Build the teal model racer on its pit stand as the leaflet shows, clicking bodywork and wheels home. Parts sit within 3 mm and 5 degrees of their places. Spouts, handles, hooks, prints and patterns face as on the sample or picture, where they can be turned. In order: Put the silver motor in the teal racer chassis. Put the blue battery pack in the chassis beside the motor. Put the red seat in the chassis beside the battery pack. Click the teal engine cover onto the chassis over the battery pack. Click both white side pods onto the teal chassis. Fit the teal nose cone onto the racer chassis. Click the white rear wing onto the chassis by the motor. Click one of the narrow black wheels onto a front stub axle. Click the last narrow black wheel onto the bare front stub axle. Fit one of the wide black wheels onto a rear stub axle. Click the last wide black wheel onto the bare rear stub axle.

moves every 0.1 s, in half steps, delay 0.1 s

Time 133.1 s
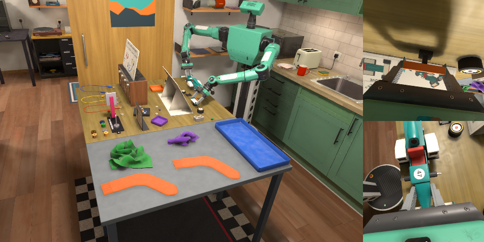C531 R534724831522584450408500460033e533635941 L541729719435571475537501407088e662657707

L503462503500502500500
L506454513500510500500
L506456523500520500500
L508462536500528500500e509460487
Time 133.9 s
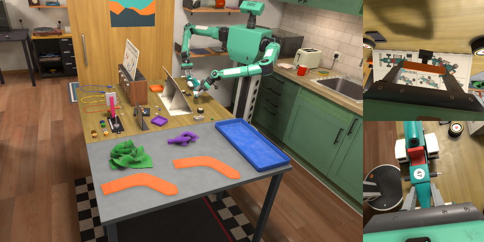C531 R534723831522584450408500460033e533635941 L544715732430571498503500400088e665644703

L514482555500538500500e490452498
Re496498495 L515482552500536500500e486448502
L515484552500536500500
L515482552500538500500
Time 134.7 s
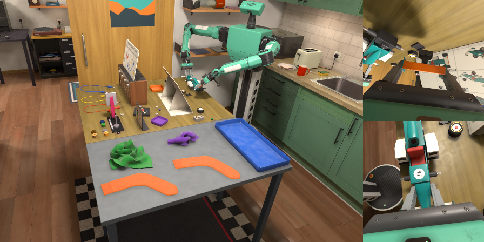C531 R534724831522584450408500460033e533635941 L550709754439572534450499413088e663631703

Re498502496 L521484554500538500500e508548498
L520484553502538499500e501544502
L519484551501538502500
L522490554501538502500
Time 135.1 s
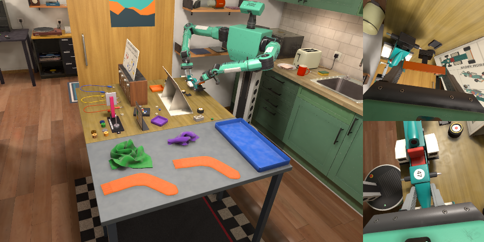C531 R534724831522584450408500460033e533636941 L554706765451571550428500431088e663639703

L520488553501538502500
L521496550500538500500
L519506546500534500500
L516520535500526500500e476522515
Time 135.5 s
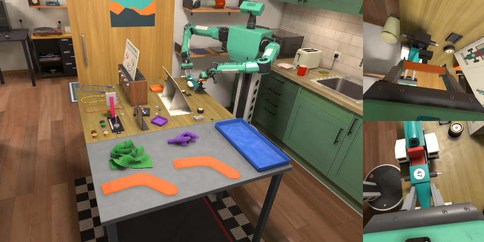C531 R534723831522584450408500460033e533636941 L557705775464571561413499450088e661644704

L511528519500518500500e484524514
L506520508e491518509
hold
hold
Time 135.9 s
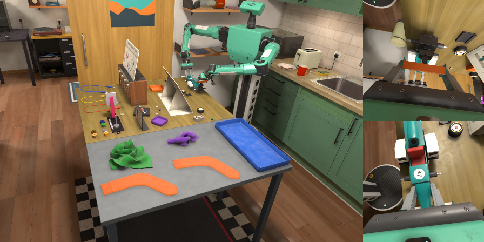C531 R534724831522584450408500460033e533635941 L559710779471571564408499460088e658649707

hold
R507500501 L500498500500502500500
R512504501500502500500 L498500501501504497500
R510506502 L499502503
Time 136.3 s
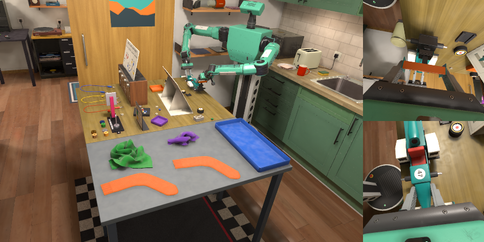C531 R535724831521584450408500460033e533635941 L558710779473571565408500461088e657649707

R505506502 L501504502
R503506501 L503506501
R503506501 L503508501
R503508501 L502508499
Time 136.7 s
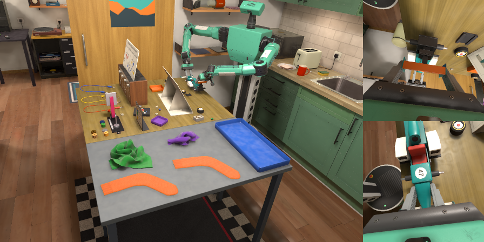C531 R536726831521584450408500461033e533636940 L558711779473571565408501462088e657650708

R502508499 L502508499
hold
hold
R504498500 L504498500
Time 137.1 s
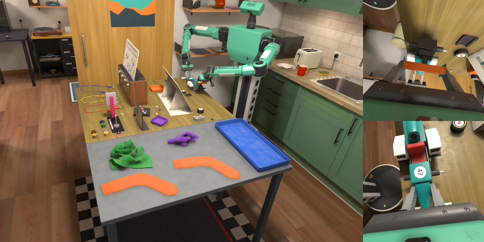C531 R535727831521584450408500461033e532636940 L558713779473571565408501462088e657651708

hold
hold
R503504501 L503504501
R503510501 L503510501
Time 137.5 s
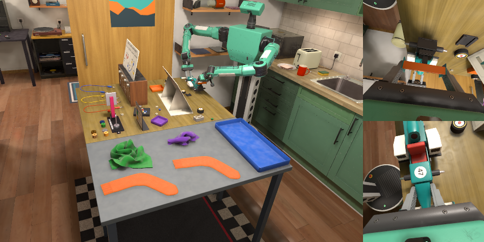C531 R536727831521584450408500461033e532636940 L558713779473571565408500462088e657652708

R503514501 L503512501
R503518501 L503518501
R503524501 L503522501
R503528501 L503524501
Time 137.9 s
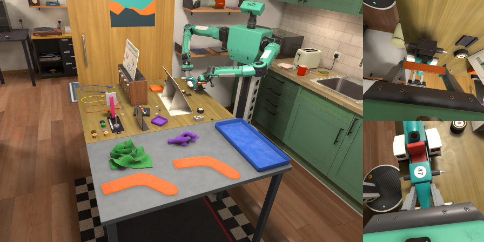C531 R536728831521583449408499461033e532636939 L558714779473571565408500461088e657652708

L503526501
R503526501504500500500
hold
hold
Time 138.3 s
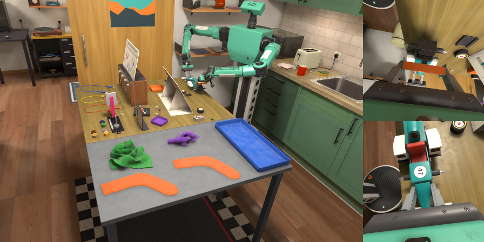C531 R536728831521583448408499461033e532636939 L558714779473570566408500462088e657653709

R503514501503500501500 L504512500
R503504501501500502500 L503502501500500500500
R503500501 L503498501
R503500501500500500510 L504498500498500501511e496490500
hold
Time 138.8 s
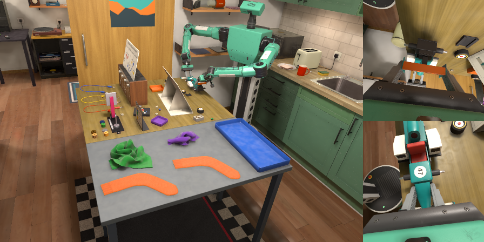C531 R536728831521583448408499461033e533636940 L558714779473570566408500462088e657653708

hold
hold
R503494501 L504494498
R501480506 L506478493
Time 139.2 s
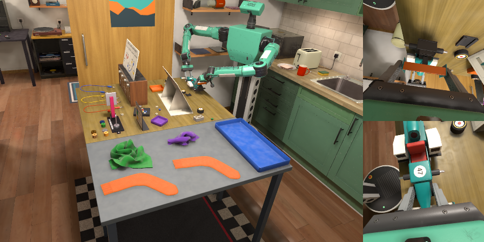C531 R536728831522583448408499460043e533636940 L558714779473571565408500462099e657652708

R500464509 L507460486
R497446512 L511448475
R494436507498500501500 L514444463501496502500e523470483
R491444489497498499500 L512458440503486501500
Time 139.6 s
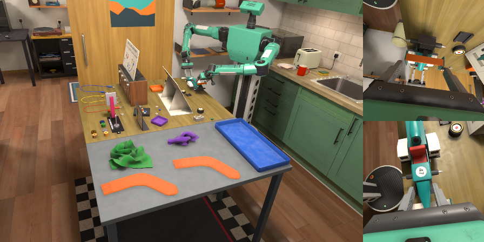C531 R534719833521583448408499461043e537633946 L559705775472571565408499461099e661646705

R486460465495498498500 L509482414503478501500
R477478436492498497500 L505504396503470501500
R476490414491496495514e450510430 L503518391502466504500e555506481
R474496404489494494500e446512417 L505522390502464504500e554506484
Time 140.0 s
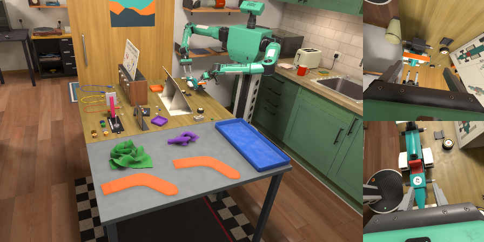C531 R531712826523581445409499460043e533634941 L560702759462570561415500448099e670646701

R473496402486496493500e451516417 L505524390502462504472e545506488
R475502403482496490500e458522418 L505524392502462504500
R476510405481494491500 L505524392502462504500
R476520405483494492500 L505524390501462502500
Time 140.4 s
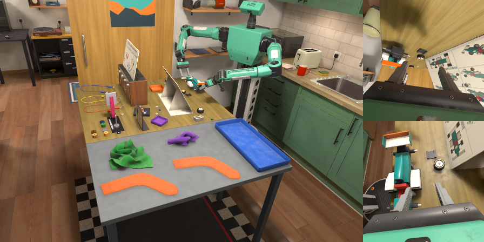C531 R525712805530573439410500456057e523637924 L560707735445567549432499427071e681647698

R479532411486496493500 L505524390501462502500
R485544419489498494500 L506524389502462504500
R491550433490498498500 L505528392502464504500e513512500
R501544453493498499500 L500534399502464504500
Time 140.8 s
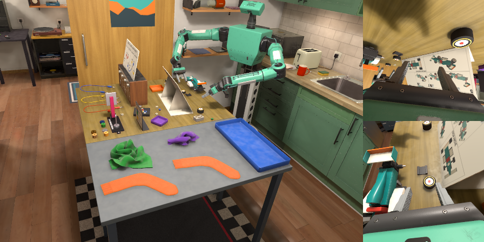C531 R520721784537564432412500452057e517650904 L560714708431566531458499409071e688650697

R506534471 L494536410501466502500
R505518487 L489538441501476502500
L487534471499484503500
R503500503 L491522491498492501500
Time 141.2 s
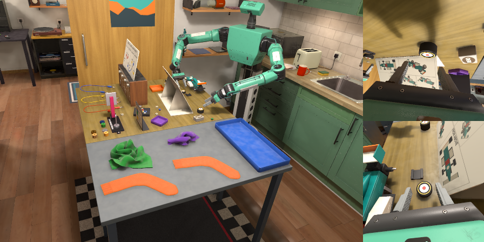C531 R520727778538562431412500452057e517654899 L559721692426564518477500403071e687653698

hold
hold
hold
hold
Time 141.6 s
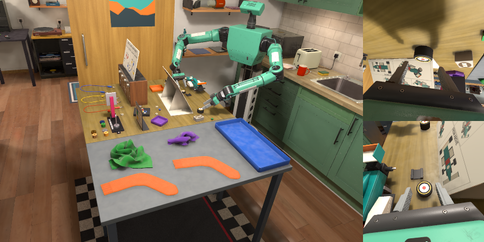C531 R520727778537562431412499452057e517654899 L557724691425564515481499402071e685655699

hold
L502496504
R501498502 L500496504
hold
hold
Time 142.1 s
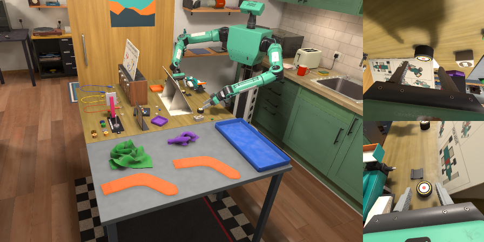C531 R520727778537562431412499452057e517654899 L557724691425564515480499402071e685654699

R503498501
hold
R504502498
R506508495499500498500
R509516491
R509524487
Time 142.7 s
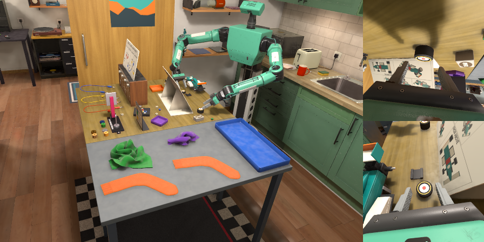C531 R521728777538561431412500452057e518655899 L557724691425564515480499402071e685655699

R511524486
R511524486
R508518490
R506512493
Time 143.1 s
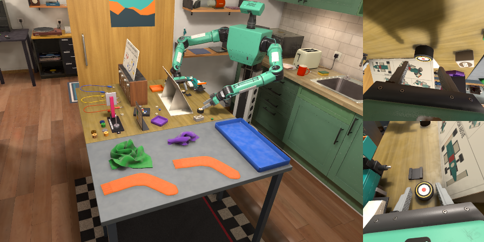C531 R522734774538561431412500452057e518658895 L557724691425564515480499402071e685655699

R505506496
hold
hold
R501498502500500500496
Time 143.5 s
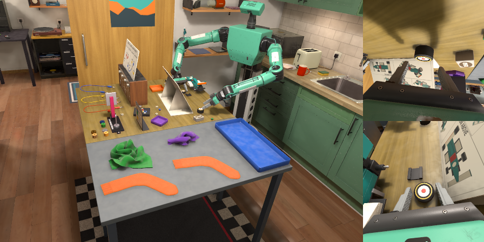C531 R523736773538561431412500452057e518660894 L557724691425564515480499402071e685655699

hold
R503498501
R503498501500500500460
R503498501500500500460
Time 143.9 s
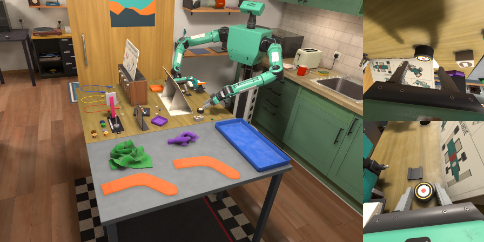C531 R523736773538561431412500452045e518660894 L557724691425564515480499402071e685655699

R503498501500500500490
R503498501500500500490
R503498501500500500490
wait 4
R501482502
R501466502502502499500e493474499
R500462504507506497500
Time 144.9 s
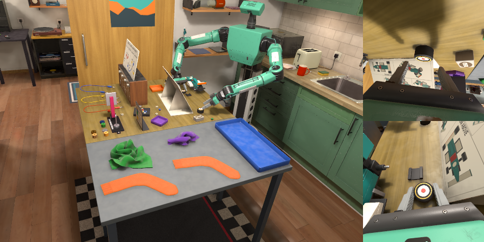C531 R523734773538561431412500452045e518659894 L557724691425564515480499402071e685655699

R500466509515510493500
R498472514521516488500
R498476519526518486500
R496480524528520485500
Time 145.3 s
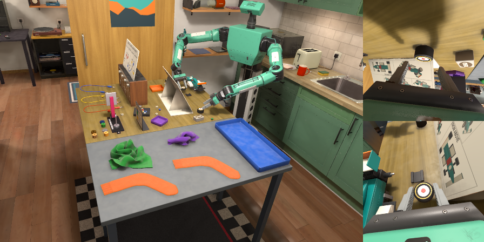C531 R522728775536566434409510459045e516650895 L557724691425564515480499402071e685654699

R495482527528520485500
R496484530528520485500
R496486530528520485500
R494488531529520487500
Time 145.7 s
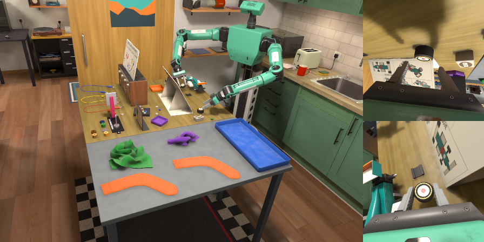C531 R521724782535576445406529480045e514639895 L557724691425564515480499402071e685654699

R494490531529520487500
R495490533528520485500e497472488
R495488533528520485500
R495488533528518485500
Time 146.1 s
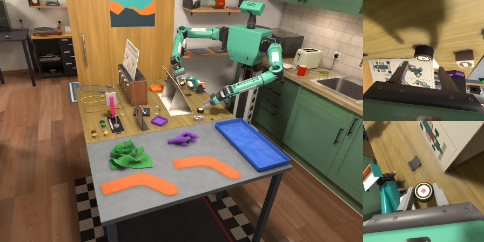C531 R519722789537582457409541501045e514632894 L557724691425564515480499402071e685655699

R497490532528518485500
R497488532528520485500
R497488532529520487500
R497488532527520487500
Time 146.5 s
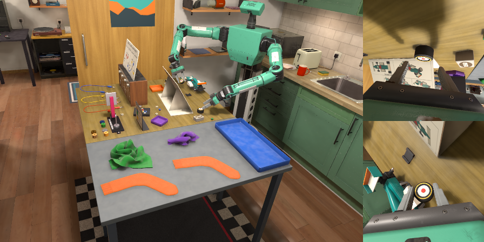C531 R518720795540586467415548521045e514630894 L557724691425564515480499402071e685654699

R497488532528520485500
R497486532528520485500
R497488532528518485500
R497488532528518485500
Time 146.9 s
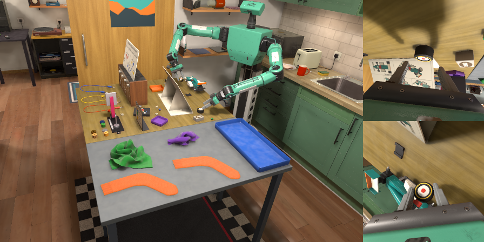C531 R517718801545587479425550544045e514627893 L557724691425564515480499402071e685654699

R497486532528520485500e499504494
R498488534527520487500e499508498
R498490534529520487500e500502496
R502490534528520485500e499498487
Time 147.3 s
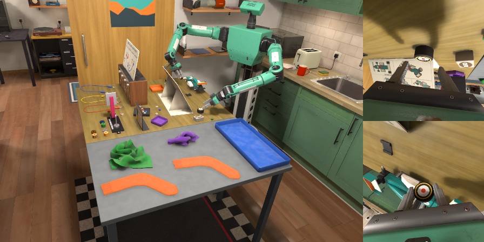C531 R516716808552584490439546564045e514626893 L557724691425564515480499402071e685654699

R506494532528520485500e498510492
R512500530526520486500e498520496
R517506527526518486500e498518492
R519510522521514488500
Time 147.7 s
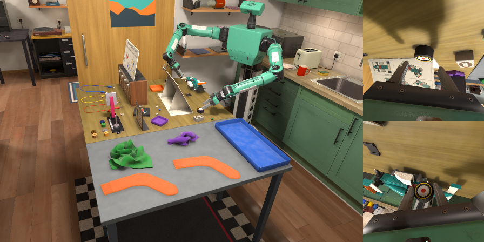C531 R517715816562579499456535583045e514628893 L557724691425564515480499402071e685654699

R517512514513508494500
R512508508505504497500
R508502503
hold
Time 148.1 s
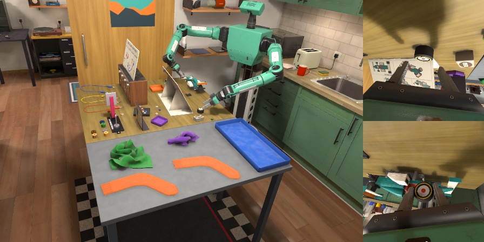C531 R519717818565576502463530588045e514629893 L557724691425564515480499402071e685654699

hold
R505518496
R508538490502500499500
R510544489
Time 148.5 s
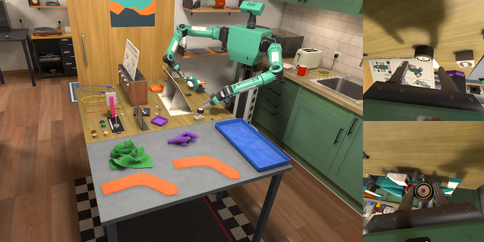C531 R520720818566575502463530588045e514632891 L557724691425564515480499402071e685654699

R508538490
R508528494
R507520497
R509510500
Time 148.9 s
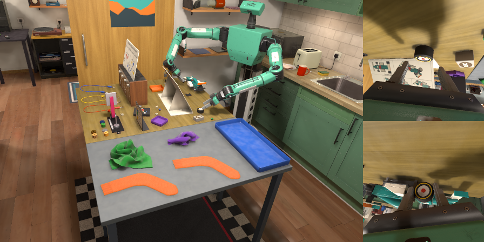C531 R521728816566575503463529588045e513635888 L557724691425564515480500402071e685654699

R510502502
R511498504
R511498504
R511498506
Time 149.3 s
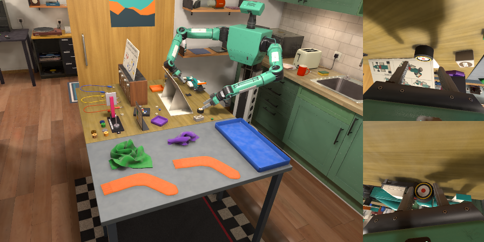C531 R523729816566575503463529588045e513635888 L557724691425564515480499402071e685654699

R511496506
hold
hold
R503498501
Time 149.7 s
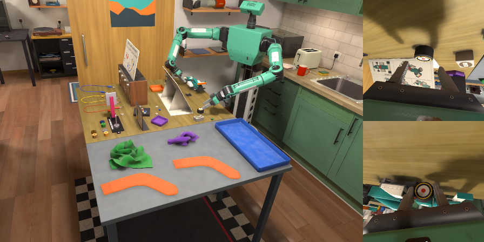C531 R525729817566575503463529588045e513635889 L557724691425564515480499402071e685654699

hold
R503498503
R511498504
R517496508
R519496509
R525496511
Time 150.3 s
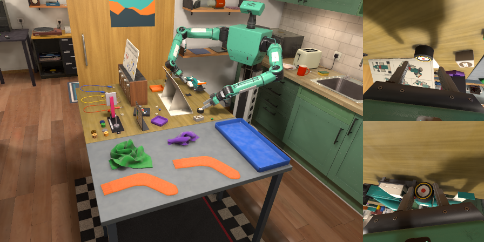C531 R526729817565576502463529588045e514635890 L557724691425564515480499402071e685654699

R532496512
R534498513
R534498513
hold
